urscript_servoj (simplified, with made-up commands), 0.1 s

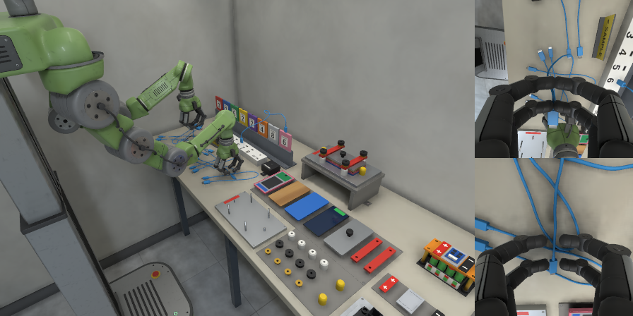R joints -20 27 5 68 137 123 158, 554 -21 814, 0 0 -100, 100 0 0, 14, tips 18 -15 131, 18 14 131, -18 15 131, -18 -15 130. L joints -5 -18 84 52 117 151 -51, 499 162 983, 6 0 -100, 99 11 5, 0, tips 18 6 131, 18 -4 131, -18 -8 131, -18 7 131. Torso joints 738. Base. Camera 28 -934 1557, 45 71 -54, 83 -56 -5
right: servoj([-0.3570, 0.4732, 0.0836, 1.1822, 2.3939, 2.1529, 2.7505])
right: rq_move(227)
right: set_thumb([0.018, -0.015, 0.131])
right: set_index([0.018, 0.014, 0.131])
right: set_middle([-0.018, 0.015, 0.131])
right: set_ring([-0.018, -0.015, 0.130])
left: servoj([-0.0866, -0.3150, 1.4605, 0.8999, 2.0504, 2.6317, -0.8912])
left: rq_move(255)
left: set_thumb([0.018, 0.006, 0.131])
left: set_index([0.018, -0.004, 0.131])
left: set_middle([-0.018, -0.008, 0.131])
left: set_ring([-0.018, 0.007, 0.131])
set_torso([0.738])
set_base([0.000, 0.000, 0.0000])

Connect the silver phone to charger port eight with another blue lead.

right: servoj([-0.3562, 0.4812, 0.0618, 1.1621, 2.4259, 2.0990, 2.7809])
right: set_thumb([0.018, -0.015, 0.130])
right: set_index([0.018, 0.015, 0.131])
right: set_ring([-0.018, -0.015, 0.131])
left: set_thumb([0.018, -0.003, 0.125])
left: set_index([0.018, 0.009, 0.122])
left: set_middle([-0.018, 0.005, 0.123])
left: set_ring([-0.018, -0.006, 0.123])
